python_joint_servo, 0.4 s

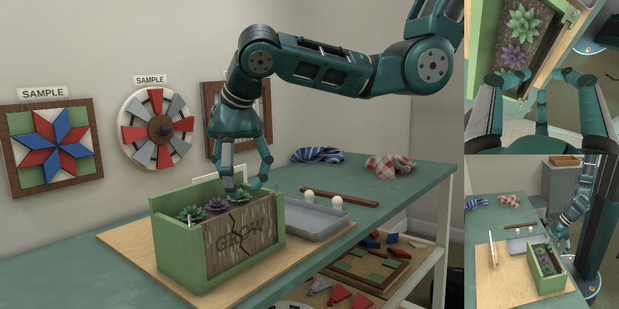R joints -52 20 87 -33 -84 -126, 404 312 174, 0 -1 -100, -100 9 0, 42, tips 0 -30 153, 25 15 153, -25 14 152. Torso joints 840. Base. Camera -13 751 361, 68 -70 -21, -72 -69 -7
arm.servo_j([-0.901, 0.344, 1.514, -0.579, -1.458, -2.206])
arm.gripper.move(0.042)
arm.move_thumb(0.000, -0.030, 0.153)
arm.move_index(0.025, 0.015, 0.153)
arm.move_middle(-0.025, 0.014, 0.152)
torso.move(0.840)
base.move(0.000, 0.000, 0.000)

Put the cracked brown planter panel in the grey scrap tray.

arm.servo_j([-0.899, 0.332, 1.488, -0.566, -1.401, -2.206])
arm.gripper.move(0.041)
arm.move_index(0.025, 0.014, 0.152)
arm.move_middle(-0.024, 0.014, 0.152)
